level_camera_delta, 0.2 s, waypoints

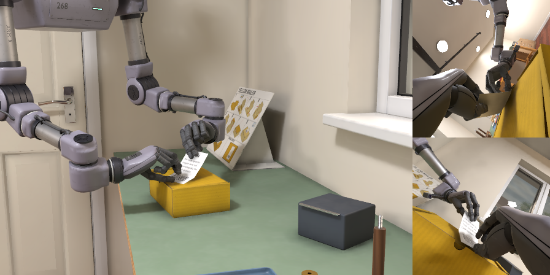R -90 289 1204, 77 57 29, 53 -82 20, 10, tips 15 35 124, 22 60 125, 5 60 125, -11 40 66, -27 37 60. L -38 251 1267, 7 52 -85, 57 68 46, 0, tips 15 -39 124, 21 -51 125, 5 -50 125, -12 -43 56, -28 -40 51. Base. Camera 1180, 0 16 99, 100 1 0

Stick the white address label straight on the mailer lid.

R498508500499500501528t494472502i500501500m500500500r500500500l500500501 L501493500t502489496i500506498m500505497r500500500l500500500 B500500500
